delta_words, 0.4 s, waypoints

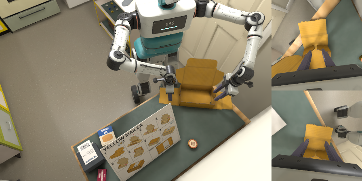R 201 1109 588, 16 99 0, 10 -2 99, 72. L 486 1078 558, -26 97 1, -10 -1 -100, 45. Base. Camera 1961, -2 87 49, 100 3 0

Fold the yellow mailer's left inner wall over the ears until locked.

R left 52 down 6 away 2 tipaway 3 tipleft 8 open 56 L right 1 down 8 away 1 tipaway 1 open 1
